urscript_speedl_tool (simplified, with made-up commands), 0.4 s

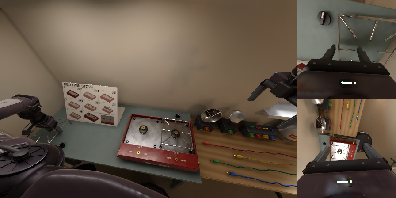R 413 278 224, 0 100 0, 8 0 -100, 110. L -636 640 338, 1 100 1, -99 1 10, 70. Base. Camera 694, 0 70 71, 100 0 0

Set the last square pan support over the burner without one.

right: speedl(in_tool([0.000, 0.000, 0.000, 0.00, 0.00, 0.00]), a=5)
right: rq_move(0)
left: speedl(in_tool([0.000, 0.000, -0.001, -0.01, 0.01, 0.00]), a=5)
left: rq_move(156)
set_base([0.000, 0.000, 0.000])
